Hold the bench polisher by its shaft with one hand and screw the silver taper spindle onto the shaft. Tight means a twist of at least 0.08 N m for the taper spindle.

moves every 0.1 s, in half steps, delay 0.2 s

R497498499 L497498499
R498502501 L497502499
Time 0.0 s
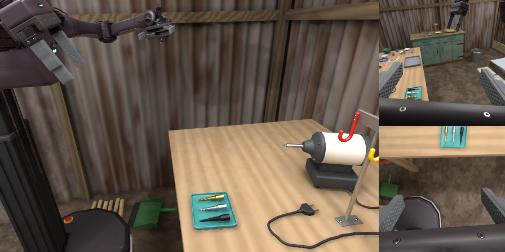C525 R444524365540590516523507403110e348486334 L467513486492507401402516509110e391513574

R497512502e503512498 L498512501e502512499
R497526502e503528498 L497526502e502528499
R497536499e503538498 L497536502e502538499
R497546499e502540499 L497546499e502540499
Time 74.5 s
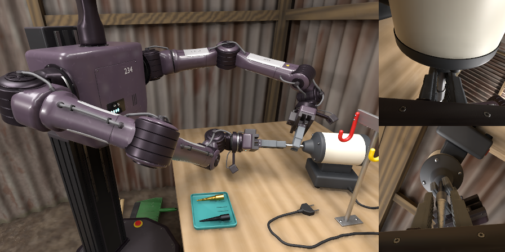C525 R573593411599499483513565575024e479557355 L580595408456555429490418443012e534533486

R496498500394500518500
R497498499394500518500
R497498499394500518500
R496498498394502518500
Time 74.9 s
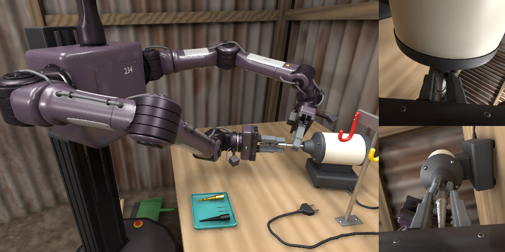C525 R573593411599500483501600502024e481546356 L580595408456555429490418443012e534533486

R497498499394502518500
R497498499395500520500
R497498499395500520500
R497498499394500518500
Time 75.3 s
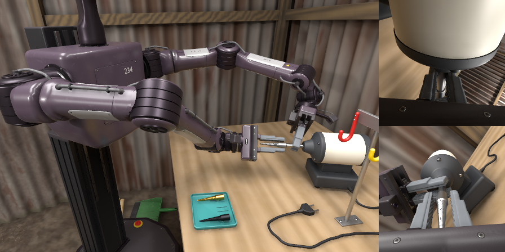C525 R573593411599499483488569429024e482539358 L580595408456555429490418443012e534533486

R497498499400500517500
R498498497439502512500
R496498498482502504500
hold
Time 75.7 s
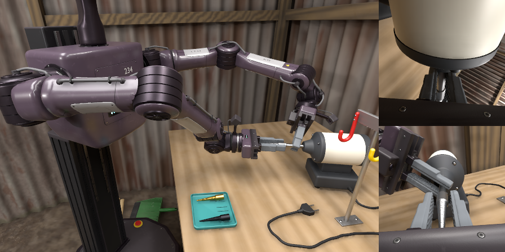C525 R573593412599500483483500401024e483534363 L580595408456555429490418443012e534533486

R497498499500500500487
hold
R497498499
hold
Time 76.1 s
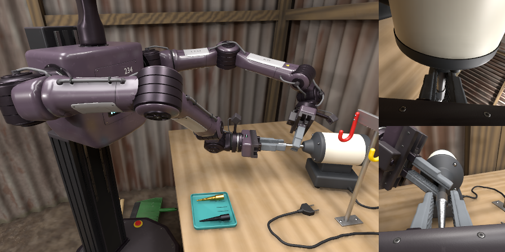C525 R573593411598500483483496402024e483534363 L580595408456555429490418443012e534533486

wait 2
R497498499508500498494
R497498499546500491500
R497498499587500484500
R497498499604500483500
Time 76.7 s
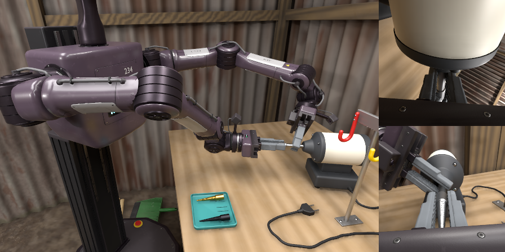C525 R573593411598500483483499402016e483534363 L580595408456555429490418443012e534533486

R497498499608500481500
R497498499608500481500
R497498499606500482500
R497498499608500481500
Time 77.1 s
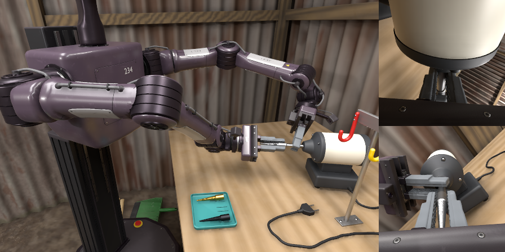C525 R573593411598500483487567427016e482538359 L580595408456555429490418443012e534533486

R497498499608500481500
R497498499606500482500
R497498499606498482500e492542491
R497498499608498481500
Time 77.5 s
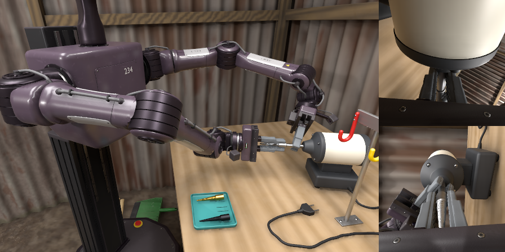C525 R573593411598500483500600499016e481545356 L580595408456555429490418443012e534533486

R497498499609500482500
R497498499607500484500
R497498499606500482500e480568498
R497498499606500482500
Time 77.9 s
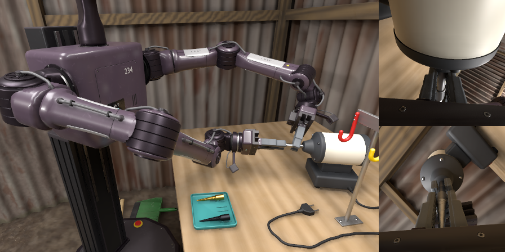C525 R573593411599500483513568573016e480555355 L580595408456555429490418443012e534533486

R497498499608500481500e472570503
R497498499608500481500
R497498499606500482500e466566509
R497498499606500482500
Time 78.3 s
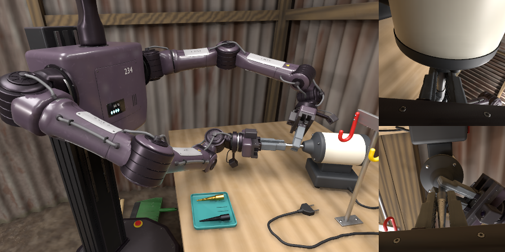C525 R573593411598500483517491598016e475569355 L580595408456555429490418443012e534533485

R497498499608500481500e466556516
R497498499608500481500
R497498499606500482500e467546523
R497498499606500482500
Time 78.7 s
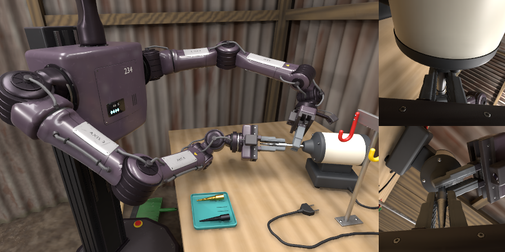C525 R573593411598500483510420560016e467583357 L580595408456555429490418443012e534533485

R497498499608500481500e467538527
R497496499608500481500
R497496499608500481500e467534534
R497498499608500481500e470528532
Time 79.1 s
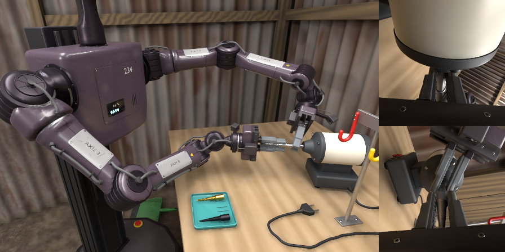C525 R573593411599500483497402482016e460593363 L580595408456555429490418443012e534533485

R497498499600500483510e483516522
R497498499561500488508
R497498499521500496500
hold
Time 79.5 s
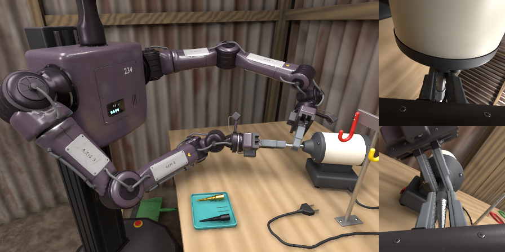C525 R573593411599500483486445418016e453599369 L580595408456555429490418443012e534533485

R497498499500500500500
hold
hold
hold
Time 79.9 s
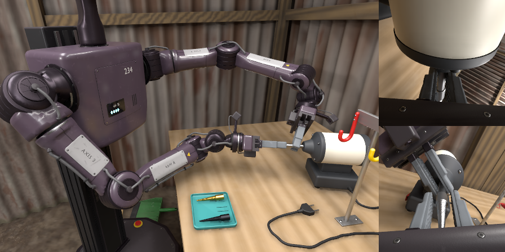C525 R574593411599500483485454413024e453600369 L580595408456555429490418443012e534533485

hold
R494498499458500507500e507494496
R494498499412500514500
R497496499397500516500
R497498499398500518500e536466471
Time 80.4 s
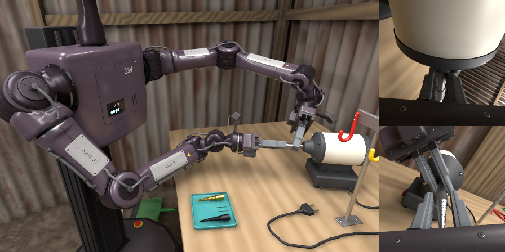C525 R573594411599500483487435425024e453599369 L580595408456555429490418443012e534533485

R497498499397500519500
R498498497397500519500e535460474
R497498499398500518500
R497496499398500518500e535456481
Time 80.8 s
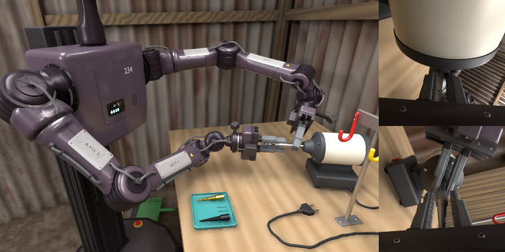C525 R573594411599500483499400494024e460593362 L580595408456555429490418443012e534533485

R497498499398500518500
R497496499397500516500e534450484
R497498499398500518500
R497496499398500518500e531444490
